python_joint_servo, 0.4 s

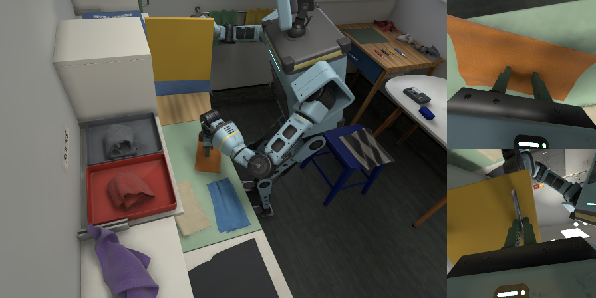R joints 74 46 -39 108 130 -62 -52, 453 -99 390, -10 98 -18, -99 -11 0, 10. L joints 60 28 -59 103 47 -98 49, 430 134 16, 0 0 -100, 17 99 0, 44. Torso joints 444. Base. Camera 575 979 1012, -17 -64 -75, -98 15 10
right.servo_j([1.298, 0.809, -0.676, 1.883, 2.273, -1.080, -0.900])
right.gripper.move(0.010)
left.servo_j([1.051, 0.488, -1.036, 1.794, 0.816, -1.719, 0.855])
left.gripper.move(0.044)
torso.move(0.444)
base.move(0.000, 0.000, 0.000)

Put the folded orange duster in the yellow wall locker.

right.servo_j([1.300, 0.809, -0.676, 1.881, 2.270, -1.074, -0.896])
right.gripper.move(0.000)
left.servo_j([1.048, 0.488, -1.038, 1.788, 0.811, -1.711, 0.851])
left.gripper.move(0.032)
